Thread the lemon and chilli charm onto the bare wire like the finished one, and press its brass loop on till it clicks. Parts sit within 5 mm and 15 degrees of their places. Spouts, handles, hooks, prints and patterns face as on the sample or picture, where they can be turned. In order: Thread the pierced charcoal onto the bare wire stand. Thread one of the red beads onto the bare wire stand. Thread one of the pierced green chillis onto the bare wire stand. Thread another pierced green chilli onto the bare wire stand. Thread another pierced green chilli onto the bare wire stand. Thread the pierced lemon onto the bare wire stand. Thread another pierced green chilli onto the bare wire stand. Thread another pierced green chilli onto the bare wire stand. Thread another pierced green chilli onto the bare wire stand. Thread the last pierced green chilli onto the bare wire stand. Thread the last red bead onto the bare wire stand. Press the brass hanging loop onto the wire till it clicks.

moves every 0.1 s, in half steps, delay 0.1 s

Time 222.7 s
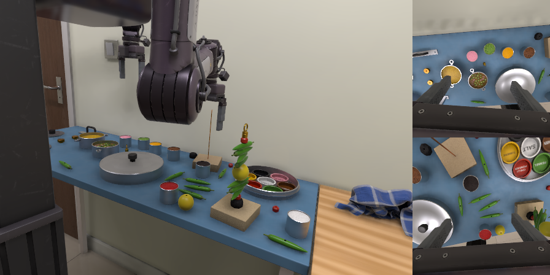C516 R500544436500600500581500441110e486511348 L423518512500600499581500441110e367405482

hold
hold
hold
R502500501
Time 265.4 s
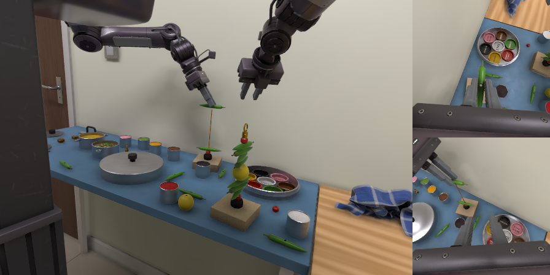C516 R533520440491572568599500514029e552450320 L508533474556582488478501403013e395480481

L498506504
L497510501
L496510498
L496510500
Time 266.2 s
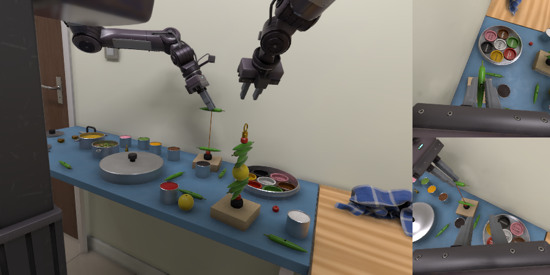C516 R533520440491572568599500514029e552450320 L508537475556582488478501403013e394481480

L498546499
L496566498
L496580500
L496588500
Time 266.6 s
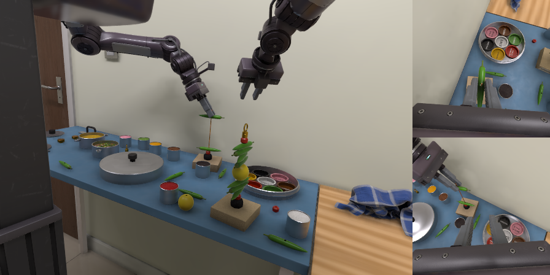C516 R533520440491572568599500514029e552450320 L508545475556582488478501403013e395484478

L496586498
L496580498
L496570498
L496552500
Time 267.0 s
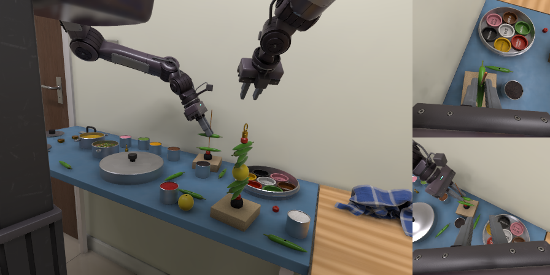C516 R533520440491572568599500514029e552450320 L508564475556582488478501403013e396488474

L498534499
L497516501500500500500
hold
hold
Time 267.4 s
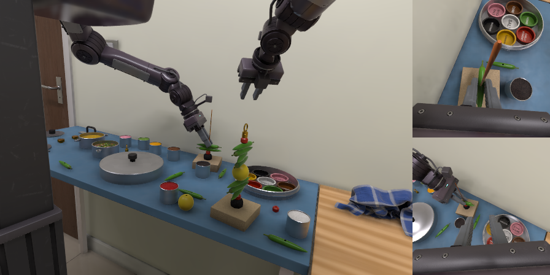C516 R533520440491572568599500514029e552450320 L508572475556582487477501403013e398491472

R489514512500508500495 L498500499500500500512
R478530527498516499500
R470540538496522500500e504564550
R467544544493530501500 L496498500
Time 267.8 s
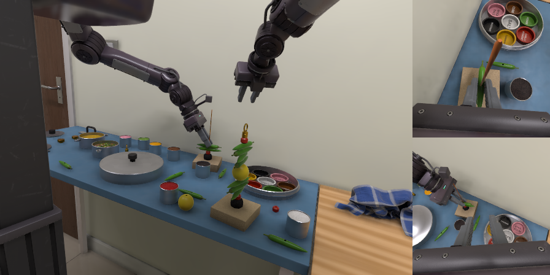C516 R531523442495573568600500508029e552455323 L508572475556582487477501403014e399491472

R467544544494534499500 L482482504
R467544539494534499500 L465464506
R468542533493534501500 L443450508500496500500e441478520
R466542529493534501500 L430442507499492497500
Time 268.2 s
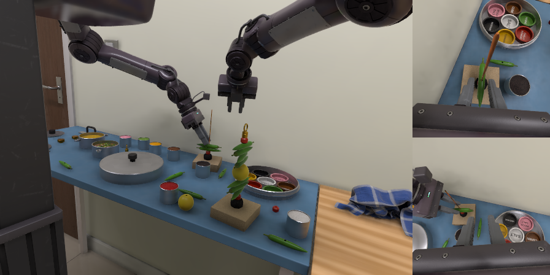C516 R525533452511576564599500483024e551471337 L505569476556582487477500403025e394489473

R462542525495534502500 L423440508498484495500
R459544516495532502500 L420442504499474493500
R453546506495532502500 L423448503499468493500
R446548495495534502500 L427452501499466493500
